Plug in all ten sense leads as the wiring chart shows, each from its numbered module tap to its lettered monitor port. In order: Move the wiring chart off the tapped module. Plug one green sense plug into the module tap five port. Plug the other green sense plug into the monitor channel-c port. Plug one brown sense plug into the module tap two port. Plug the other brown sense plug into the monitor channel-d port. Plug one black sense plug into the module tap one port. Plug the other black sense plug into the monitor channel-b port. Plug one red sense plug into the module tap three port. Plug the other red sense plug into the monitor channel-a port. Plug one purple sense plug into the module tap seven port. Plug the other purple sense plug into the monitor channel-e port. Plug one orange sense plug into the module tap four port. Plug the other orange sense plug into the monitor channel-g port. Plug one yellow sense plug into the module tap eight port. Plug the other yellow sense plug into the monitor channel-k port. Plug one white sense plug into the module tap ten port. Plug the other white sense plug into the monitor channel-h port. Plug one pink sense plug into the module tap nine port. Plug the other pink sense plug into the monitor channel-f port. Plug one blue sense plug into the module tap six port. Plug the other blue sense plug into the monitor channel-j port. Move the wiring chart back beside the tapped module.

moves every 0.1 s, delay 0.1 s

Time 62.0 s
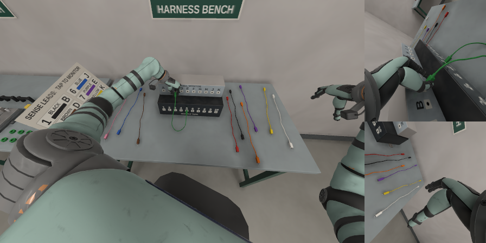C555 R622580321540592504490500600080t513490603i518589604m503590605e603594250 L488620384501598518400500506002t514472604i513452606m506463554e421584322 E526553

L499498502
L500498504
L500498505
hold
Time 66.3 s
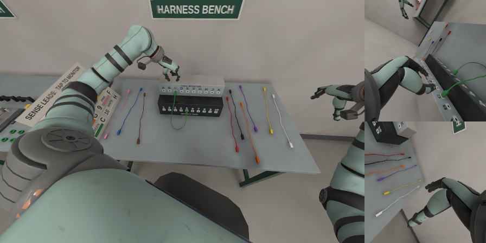C555 R622580321540592504490500600080t513490603i518589604m503590605e603594249 L487590374502599517400500509015t513480604i513441605m506464562e413569324 E526553

L499501497502502502500
L497509495505508506500
L493519493508517510500e499499500
L488528490511525515500e496497499
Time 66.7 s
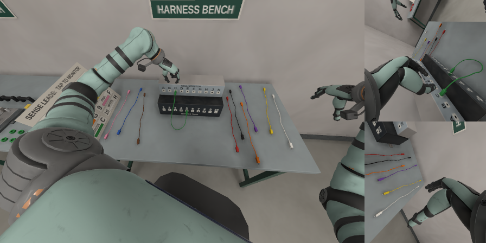C555 R622580321540592504490499600080t513490603i518589604m503590605e603594250 L484596373494596527405487527015t513480604i513441605m506464562e413569324 E526553

L482535486513534519500e496497499
L477540482512543522500e495497498
L473543479510550524500e494497497
L468545475507557524500e494497497
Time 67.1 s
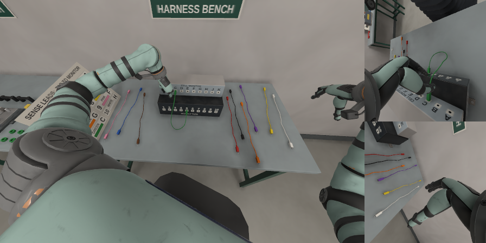C555 R622580321540592504490499600080t513490603i518589604m503590605e603594250 L473615365491586550453452574015t513480604i513441605m506464562e409568323 E526553

L465545471501562524500e494496497
L462543467495564523500e493496496
L460539464489564520500e492496495
L459534461483561518500e493496496
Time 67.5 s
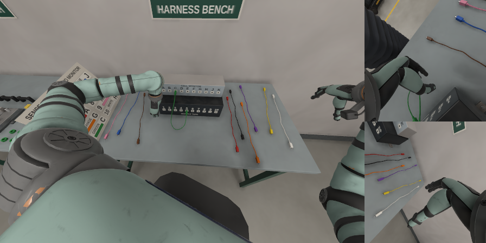C555 R622580321540592504490500600080t513490603i518589604m503590605e603594250 L459632353508589544539457581015t513480604i513441605m506464562e405566320 E526553

L460528460479556515500e493496496
L462522461477550513500e492497495
L466516464477542510500e495498496
L471511469479533508500e496498497
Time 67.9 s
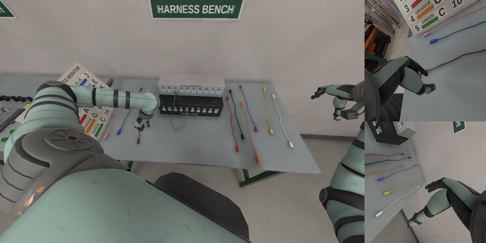C555 R622580321540592504490499600080t513490603i518589604m503590605e603594250 L441644333508600499595492530015t513480604i513441605m506464562e401564317 E526553

L478507476483525506500e498498499
L486503484489515504500
L494500493495506502500
hold
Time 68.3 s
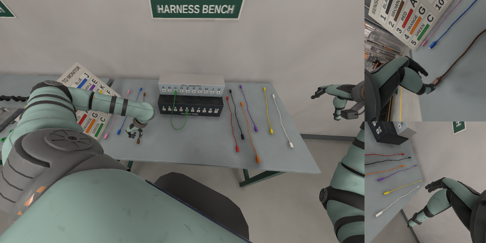C555 R622580321540592504490500600080t513490603i518589604m503590605e603594250 L436646327502599484599500511015t513480604i513441605m506464562e400564317 E526553

L500498499
hold
L500499499500500500500
L500505498500501500500
L499515497500502500500
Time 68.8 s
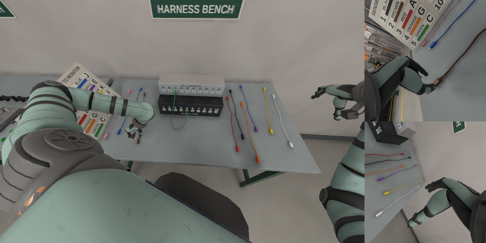C555 R622580321540592504490499600080t513490603i518589604m503590605e603594250 L435648327502599483600500510015t513480604i513441605m506464562e400564317 E526553

L499518497
L500515498
L500509499
L500503499
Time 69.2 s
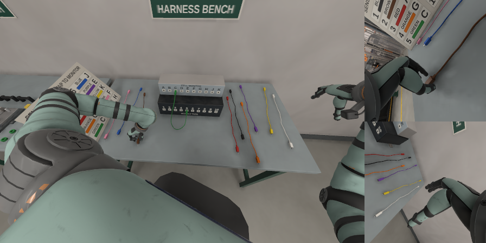C555 R622580321540592504490500600080t513490603i518589604m503590605e603594250 L435654326501598483600500509015t513480604i513441605m506464562e402570316 E526553

L500500499
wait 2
Lt499498500i500503500
Lt499496500i500504500
Li500504500
Lt500496500i500505500
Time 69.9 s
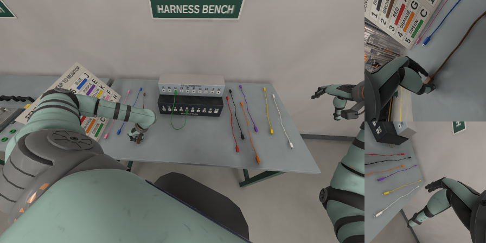C555 R622580321540592504490500600080t513490603i518589604m503590605e603594250 L435654326502599483600500509012t512478604i513443605m506464562e402570316 E526553

Lt500496500i500505500
Li500505500
Lt500496500i501505500
Lt500496500i501506500
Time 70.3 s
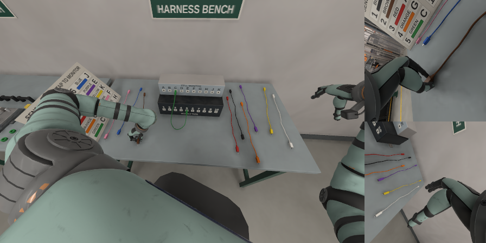C555 R622580321540592504490499600080t513490603i518589604m503590605e603594250 L435654326501599483600500509005t513473604i513448606m506464562e402570316 E526553

Lt500496500i501506500
Lt501500500i500503500
Lt501496499i501506498
Lt501492497i502509496m500500497
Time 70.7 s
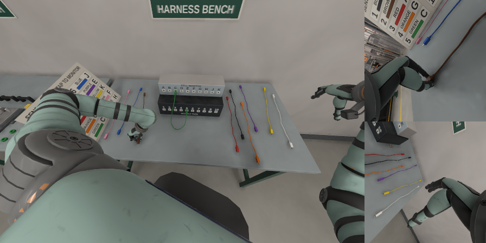C555 R622580321540592504490499600080t513490603i518589604m503590605e603594250 L435654326501599483600500509003t513472605i513450606m506464562e402570316 E526553

hold
Lt500490497i501509497
Lm500500497
hold
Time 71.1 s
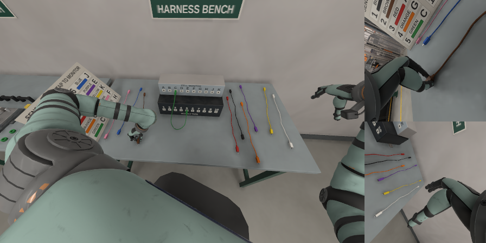C555 R622580321540592504490500600080t513490603i518589604m503590605e603594250 L435654326501599483600500509001t513471604i513452605m506464559e402570316 E526553

L500499499500501500500t501491498m500500497
hold
L500497499m500500497
L500489499
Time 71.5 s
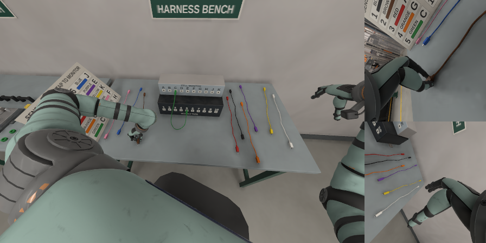C555 R622580321540592504490499600080t513490603i518589604m503590605e603594250 L435654326501599483600500508002t512471605i513452606m506463556e402570316 E526553

L500481499t501492498i501508498
L500479499t501495499i501505499m500499500
L500482499m500500501
L501490499m500500502
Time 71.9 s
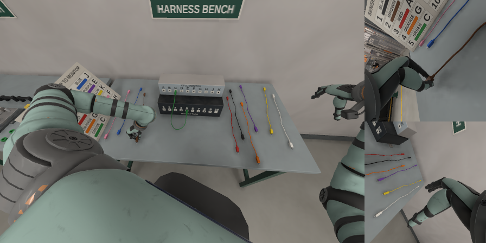C555 R622580321540592504490500600080t513490603i518589604m503590605e603594250 L435647326502599483600500508002t513471605i513451606m506463554e400564316 E526553

L500496499
hold
hold
hold
L501497498500499500500
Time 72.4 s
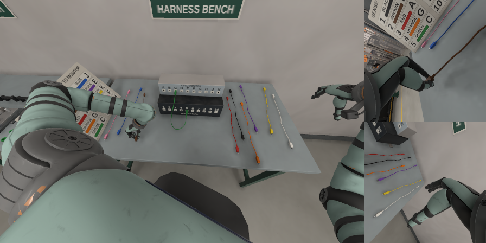C555 R622580321540592504490500600080t513490603i518589604m503590605e603594250 L435646326501599483600500508002t513472605i513451606m506463556e400563317 E526553

L504490497500493500500t501493498i501507498
L507482496500486500500
L511473496500479500500
L514467495500474500500t501492497i501509497m500500499
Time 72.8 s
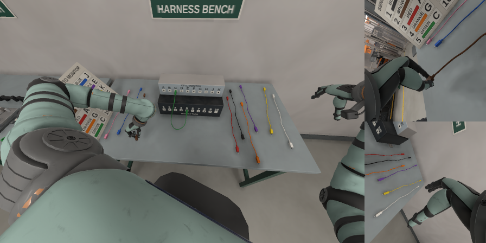C555 R622580321540592504490500600080t513490603i518589604m503590605e603594250 L439637325506599484594500533002t513471605i513451606m506463556e400558318 E526553

L515465493500472500500t501490497i501510496m500499498
L515466492500471500500t501489496i502512495
L518470492499471500500t501488496i502512495m500499498
L522475491499471500500t501486495i502513495
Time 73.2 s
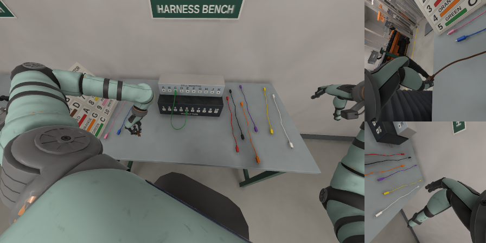C555 R622580321540592504490499600080t513490603i518589604m503590605e603594250 L447623322512599489571500570002t513471604i513452605m506462554e400549318 E526553

L526483489499471500500t502485495i503514495
L530489488499471500500
L533493487500471500500t502486495i502514495
L535497487500471499500
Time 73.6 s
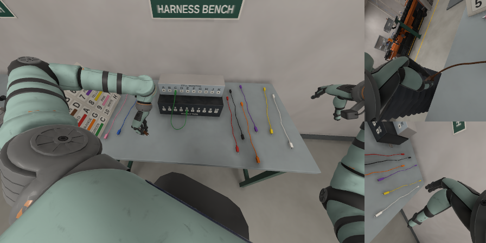C555 R622580321540592504490500600080t513490603i518589604m503590605e603594250 L459619318514599494539500592001t513470604i515451606m506462553e401548320 E526553

L533499490500471499500
L529499496500471499500
L523498506500470499500
L517499516500470499500
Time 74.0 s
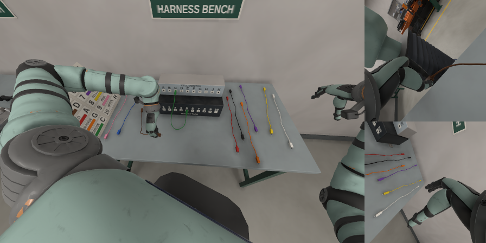C555 R622580321540592504490499600080t513490603i518589604m503590605e603594250 L471619317516599501495500600001t513470604i513451606m506462553e402550320 E526553

L511499525500471499500
L506499532500471499500
L504499536500471499500
L504500537501471500500
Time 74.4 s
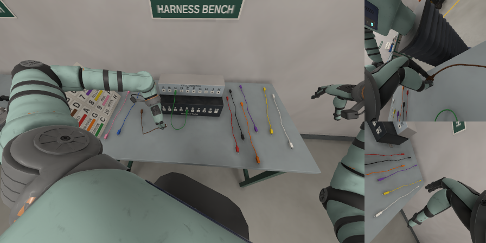C555 R622580321540592504490499600080t513490603i518589604m503590605e603594250 L475619331514599507453501588001t513470604i513451606m506462553e400550319 E526553

L503502536501471500500
L503505534501471500500
L503510532501470500500e500502500
L502516529501470500500e501503501
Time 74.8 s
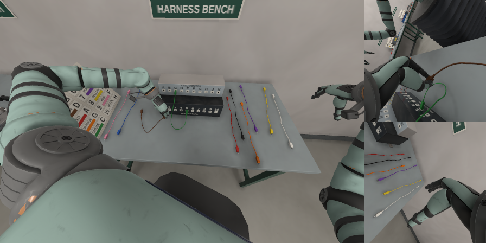C555 R622580321540592504490499600080t513490603i518589604m503590605e603594250 L476622347509599512419501559001t513470604i513451606m506462553e400551319 E526553

L502522526502471500500
L503526524502472500500
L502525521501474500500
L501523518501477500500
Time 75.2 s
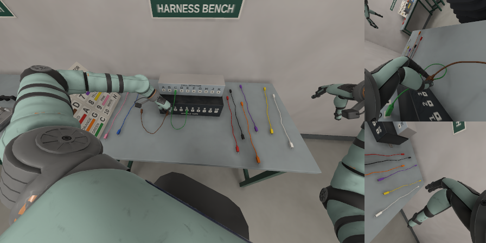C555 R622579321540592504490499600080t513490603i518589604m503590605e603593250 L477633358503599515402500520001t513470604i513451606m506462553e402555320 E526553

L501519515502484500500
L502515512502492500500
L501512511501497500500
L500509509
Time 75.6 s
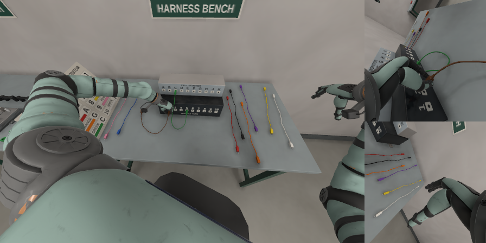C555 R622579321540592504490499600080t513490603i518589604m503590605e603593250 L478641364501599516400500505001t513470604i513451606m506462553e405560322 E526553

L500505505
L500502501t501489496i502513495m500500499
Lt501493498i502509497
Lt501494498i502508497m499500500
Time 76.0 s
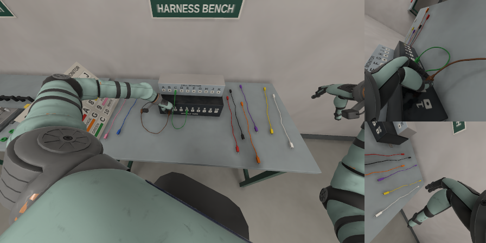C555 R622579321540592504490500600080t513490603i518589604m503590605e603594250 L477643366501599516400500505002t512471604i513451606m506462553e406562322 E526553

L500498499i501508498m500501501
Lm500501502
hold
L500499501501498500500
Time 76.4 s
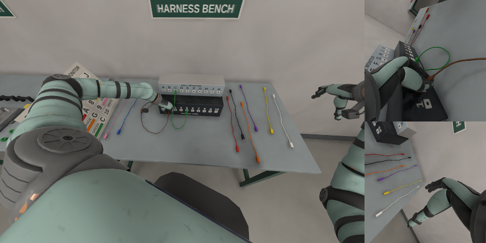C555 R622579321540592504490500600080t513490603i518589604m503590605e603593250 L477643366501599516400500505002t512471604i513451606m506463554e406562322 E526553

L500499502502496500500
L500498504
L500498505
L500499503501500500500
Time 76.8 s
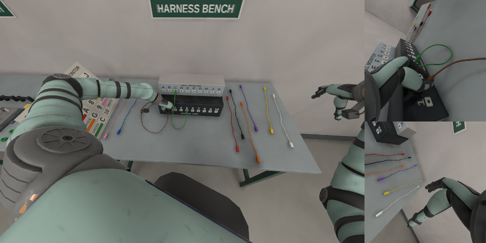C555 R622579321540592504490499600080t513490603i518589604m503590605e603594250 L477643368500598518400500501002t513472604i513451606m506463554e407562323 E526553

Lt500491498i501509497
Lt500490497i502511496m500499499
Lt500489497i502512496
Lt500487496i502513495
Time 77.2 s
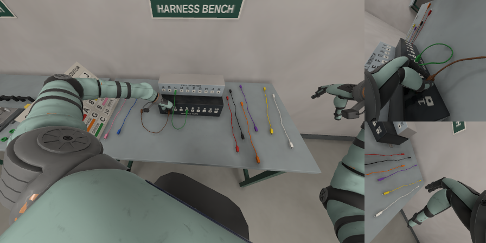C555 R622579321540592504490499600080t513490603i518589604m503590605e603593250 L477643369500598518400500501002t514471605i513452606m506462554e407562323 E526553

L500498501t501480493i503520491
L500498503t503471486i506529484
L499498505t503467483i506532480
L499499505i505532480
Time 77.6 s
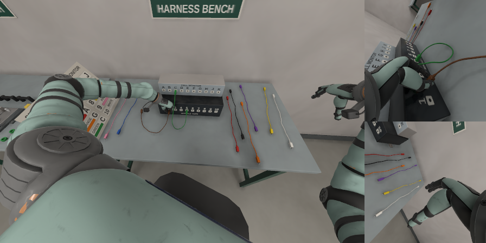C555 R622579321540592504490499600080t513490603i518589604m503590605e603594250 L477643370500598518400500502000t514470604i514452606m506462553e407562323 E526553

L499499506t503468483m500500499
L499498507
L498499507
L497500507
